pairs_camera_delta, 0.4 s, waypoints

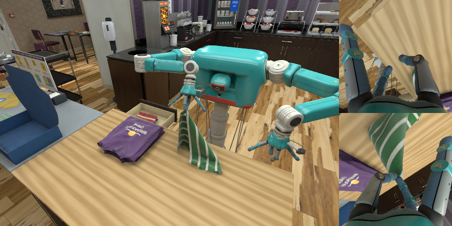R 86 -18 937, -12 98 13, -35 8 -93, 0, tips 0 -4 121, 96 0 108, 0 9 122, -95 0 110. L 456 191 794, 2 83 56, -30 54 -79, 24, tips 0 19 123, 95 0 110, 0 -19 123, -96 0 108. Base. Camera 1590, -2 -83 -55

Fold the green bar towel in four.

R: position x=-6 y=+4 z=+14 rotation rx=+0.3 ry=-0.2 rz=+0.2 thumb thumb_x=+0 thumb_y=+5 thumb_z=-2 index index_x=+0 index_y=+0 index_z=+1 middle middle_x=+0 middle_y=-10 middle_z=-5 ring ring_x=-2 ring_y=+0 ring_z=-1 | L: position x=+0 y=+0 z=+0 grip=+1 thumb thumb_x=+0 thumb_y=+0 thumb_z=+0 index index_x=+2 index_y=+0 index_z=-2 middle middle_x=+0 middle_y=+0 middle_z=+0 ring ring_x=+0 ring_y=+0 ring_z=+0 | base forward=+0 left=+0 turn_left=+0.0
